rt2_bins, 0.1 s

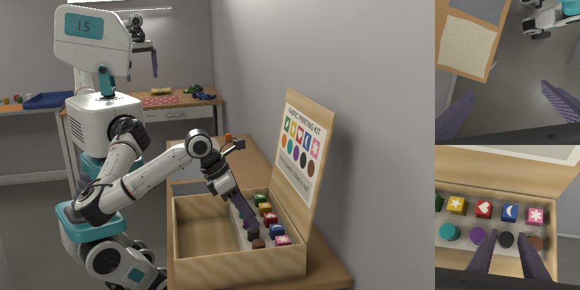R 197 -651 125, 44 -23 -87, -45 -89 1, 40. L 363 380 378, -1 0 -100, -100 0 1, 128. Base. Camera -351 -1337 642, 52 79 -33, 82 -56 -5

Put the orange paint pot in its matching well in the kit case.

0 128 129 129 128 128 128 175 129 128 128 128 128 130 0 128 128 128
